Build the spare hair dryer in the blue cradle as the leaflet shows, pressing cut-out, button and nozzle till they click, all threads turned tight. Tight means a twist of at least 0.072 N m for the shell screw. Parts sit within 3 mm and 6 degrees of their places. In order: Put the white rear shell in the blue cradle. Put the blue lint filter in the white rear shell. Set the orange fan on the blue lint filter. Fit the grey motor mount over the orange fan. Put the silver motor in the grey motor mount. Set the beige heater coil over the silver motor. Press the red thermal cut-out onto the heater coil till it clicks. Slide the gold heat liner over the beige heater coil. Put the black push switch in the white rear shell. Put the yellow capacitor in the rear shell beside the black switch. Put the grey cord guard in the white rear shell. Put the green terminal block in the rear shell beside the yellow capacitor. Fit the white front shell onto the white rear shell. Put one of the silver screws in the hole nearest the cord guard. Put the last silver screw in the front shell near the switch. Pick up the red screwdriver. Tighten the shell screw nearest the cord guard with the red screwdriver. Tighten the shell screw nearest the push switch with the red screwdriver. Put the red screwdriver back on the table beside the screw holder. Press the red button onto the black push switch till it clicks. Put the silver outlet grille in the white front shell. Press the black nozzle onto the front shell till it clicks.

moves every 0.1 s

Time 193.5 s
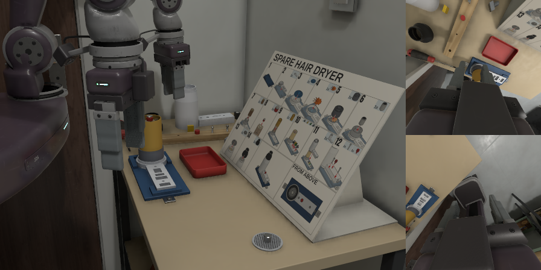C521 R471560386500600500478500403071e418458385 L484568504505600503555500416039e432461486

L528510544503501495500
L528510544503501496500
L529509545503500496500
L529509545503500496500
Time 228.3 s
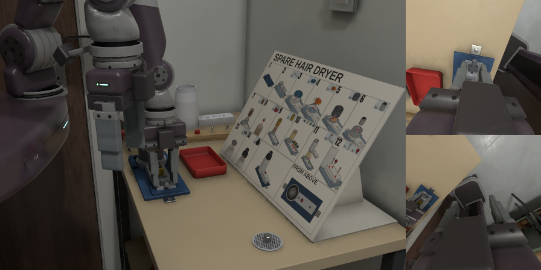C521 R471560386500600500478500403071e418458385 L480601447504599490405500467031e455479461

L499487501
L500475502
L504467510500496499500
L509466520499492499500
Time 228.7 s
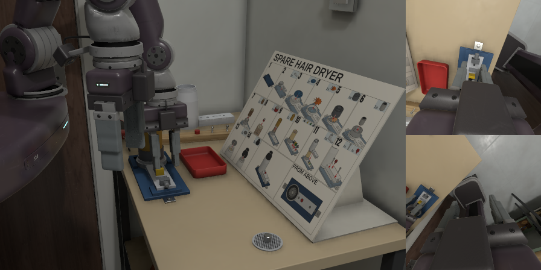C521 R471560386500600500478500403071e418458385 L482590450505599489407501464031e450472464

L516476533497488498500
L521490543497484497500
L524497548497482497500
L525498549497482497500
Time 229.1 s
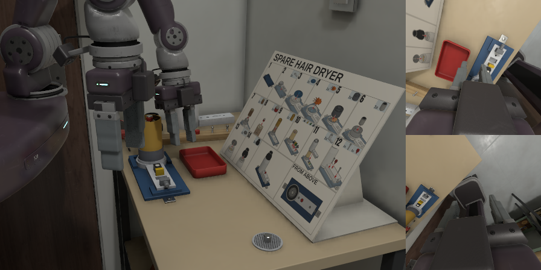C521 R471560386500600500478500403071e418458385 L491585469512598486418502443031e448469476

L524498549497481497500
L524499550497481496500
L524499550498482496500
L524498549498483497500
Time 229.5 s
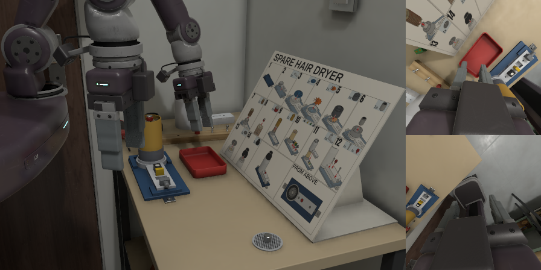C521 R471560386500600500478500403071e418458385 L502585491521597485437502423031e451471488

L525498549498484497500
L527498548498484496500
L531498546497482496500
L534499543497480496503
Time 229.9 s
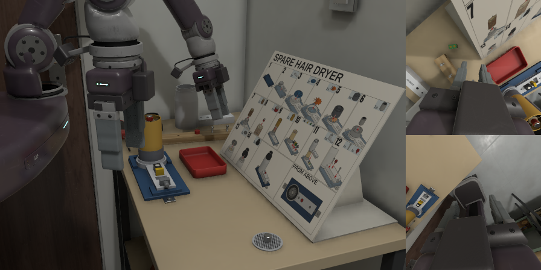C521 R471560386500600500478500403071e418458385 L514584511529595487459500409033e454476499

L540502533498478495500
L542507521499479494500
L528515510500487496500
L511520503500495498500
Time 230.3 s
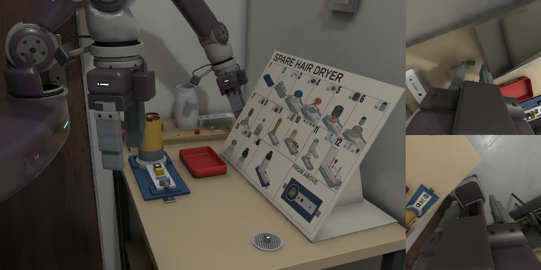C521 R471560386500600500478500403071e418458385 L528589520536593493481500402034e462485503

L502515500
L499507499
L499502499
hold
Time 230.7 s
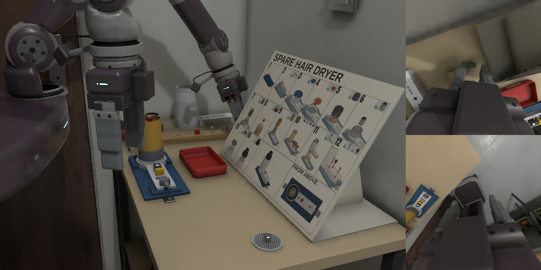C521 R471560386500600500478500403071e418458385 L528592520537593493482500402034e464488504

hold
hold
L499499500
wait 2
L499511501500498500500
L500522501500497500500
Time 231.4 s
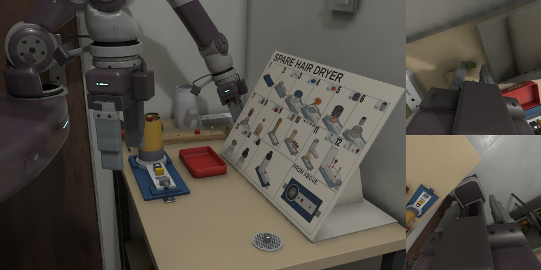C521 R471560386500600500478500403071e418458385 L528596520536593494484500401034e464489504

L500524501
L499520500501499499500
L499510500
L499502499
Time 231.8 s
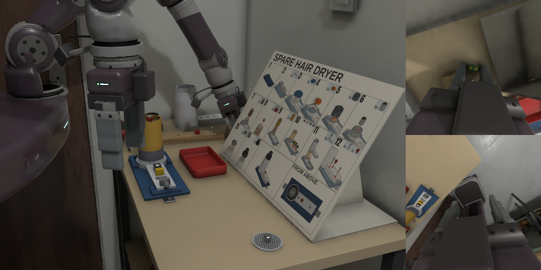C521 R471560386500600500478500403071e418458385 L528603520537593495485500401034e467495505

L499499500500500500500
hold
L500499500500500500466
hold
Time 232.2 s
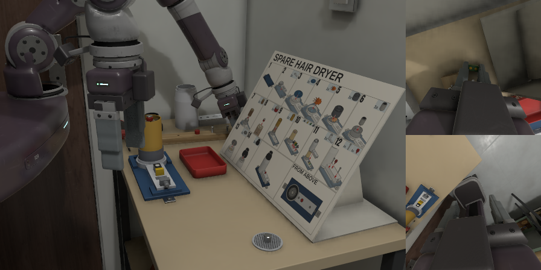C521 R471560386500600500478500403071e418458385 L528603520537593495485500401024e467495505

hold
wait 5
Re500499500 Le496504498
Re501499500 Le493507497
Re501499500 Le492508497
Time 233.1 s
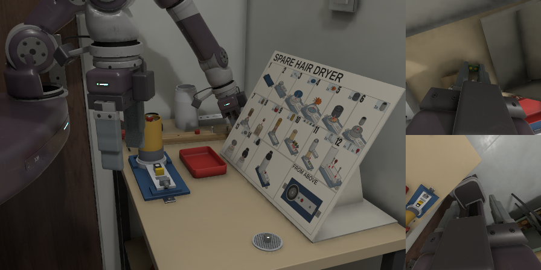C521 R471560386500600500478500403071e418458385 L529603520537593495485500401024e466497504

Re501498500 Le492508497
Re501498500 Le492509497
L499497500
L499486499
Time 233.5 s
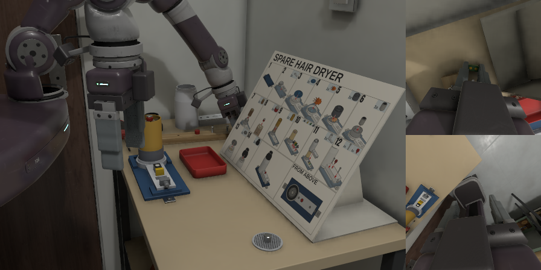C521 R471560386500600500478500403071e418458385 L528603520537593495485500401024e462500503

Re501499500 L497474498500498500500e488486494
L488470494500490500500
L478473488500481500500
L472482484500477500500
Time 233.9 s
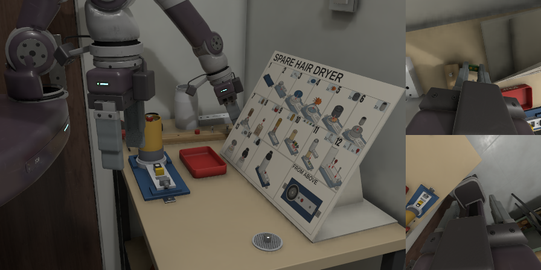C521 R471559386500600500478500403071e418457385 L525593519538592499496500400024e455490498

L470492483500475501500
L472498483500476501500
L477499483499478501500
L481498484499480500500
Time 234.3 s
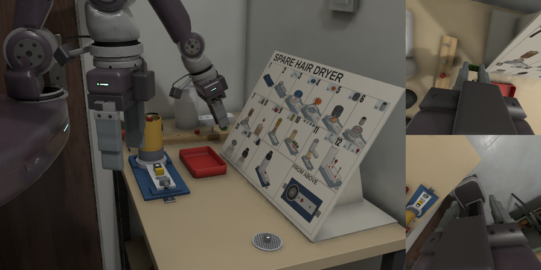C521 R471560386500600500478500403071e419457385 L513590511536593512531500405024e451481491

L481498484500479500500
L476498476500474500500
L472497467500469500500
L470497461500467500500e486500475
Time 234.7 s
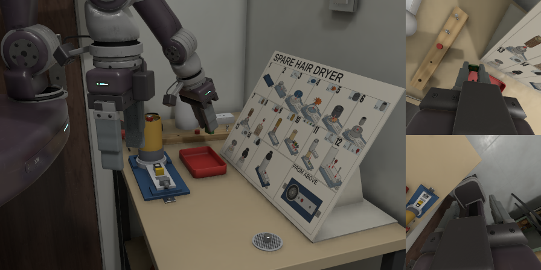C521 R471560386500600500478500403071e419457385 L503588500528592526568500426024e440484481

L471498457499468501500e496495476
L473499456499468501500e501496476
Re501500500 L474499456499467501500e505497476
L474498456499467500500e506498476
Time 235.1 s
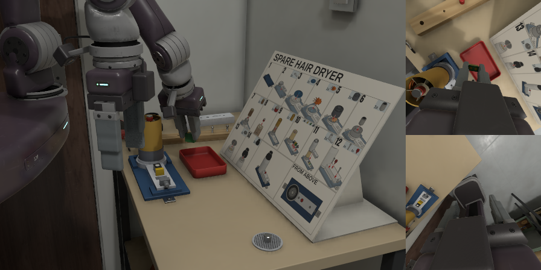C521 R471560386500600500478500403071e419456385 L492587481513592536594500467024e439482470

Re500500500 L473499456499466500500e508499477
Re495506500 L473499455498466501500e511498476
L474501457498468501500e513498476
Re498502500 L480510466499474501500e515504479
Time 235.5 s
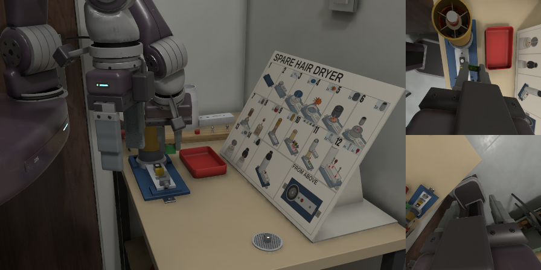C521 R471560386500600500478500403071e419457385 L481587461495592538599499516024e442482459

L487520478499481501500e517511483
L493522489499490501500
L497517496
L498511500
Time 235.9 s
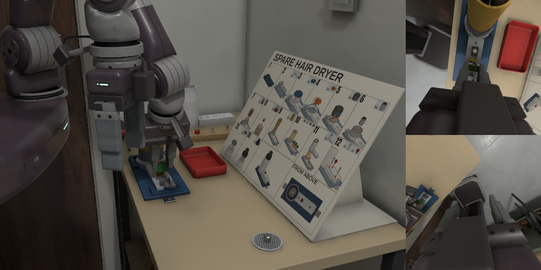C521 R471560386500600500478500403071e418458385 L478595455488592536595500533024e448486454

L499505501
hold
L499500500
hold
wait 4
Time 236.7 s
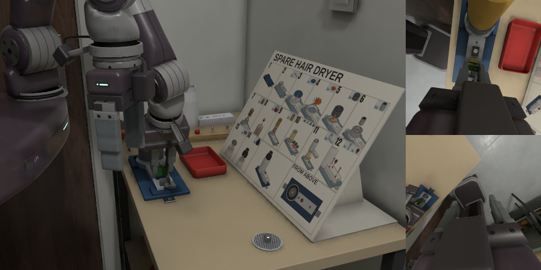C521 R471560386500600500478500403071e418458385 L478597455488593536595500532024e449487454

L499502500
L499505500500499500500
L499506500
L499506500
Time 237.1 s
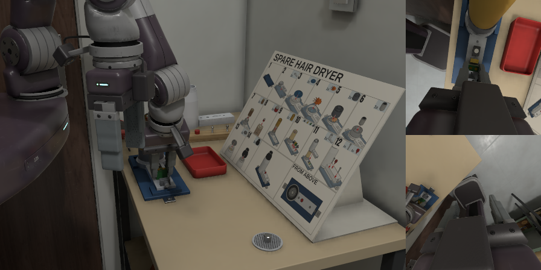C521 R471560386500600500478500403071e418458385 L478599455487593536594500533024e449489453

L499506500
L499506500
hold
hold
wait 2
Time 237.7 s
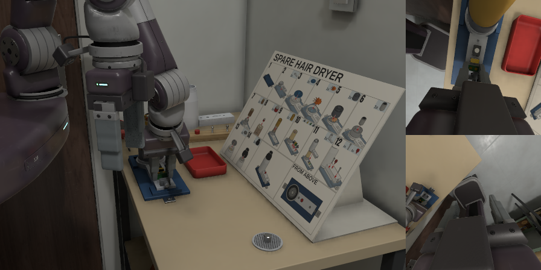C521 R471560386500600500478500403071e418458385 L478601455487593536594500533024e450490453

hold
hold
L499500501500500500510
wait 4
L500499500
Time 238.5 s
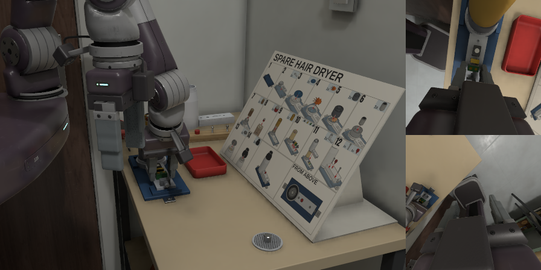C521 R471560386500600500478500403071e418458385 L478601455487593536594500533034e450490453

hold
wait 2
R499498500 L499497501
R499493500e499495500 L499493501e499493500
R499486501e499488500 L499486500e500487500
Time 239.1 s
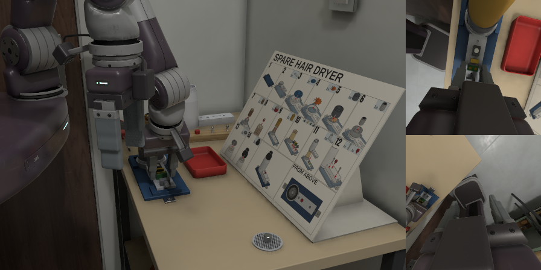C521 R471558386500600500478500403071e418457385 L478599455487593536594500533034e450489453

R499480501e498484500 L499480500e499482500
R499478500e497483500 L499478500e498480501
R499481500e499483500 L499481500e499483501
R499482501e500483500 L499482500e500483500
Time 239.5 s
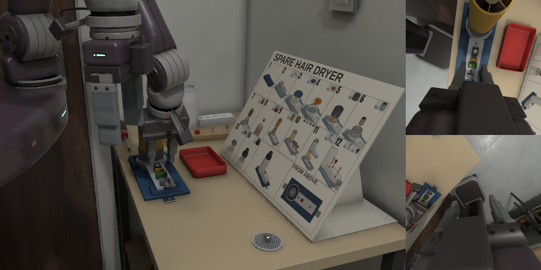C521 R471550386500600500478500403071e417449385 L477591455487593536594500533034e449481453

R499482501e500483500 L500483500e500483500
R499483500e500483500 L500483501e501484500
R499483500e501484500 L499483501e500484500
R499483501e500484500 L499483500e500484500
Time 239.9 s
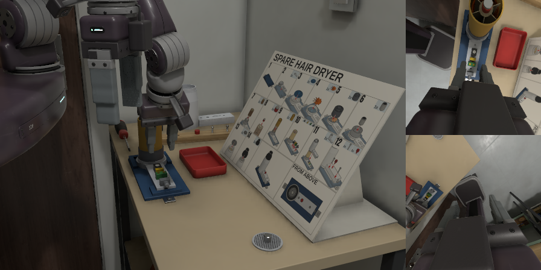C521 R471542386500600500478500403071e417442385 L478583455487592536594500533034e449473453

R499483501e500484500 L499483500e500484500
R499483500e500484500 L499484501e500484500
R499484500e501484500 L499484501e501484500
R499484501e501484500 L499483500e500484500
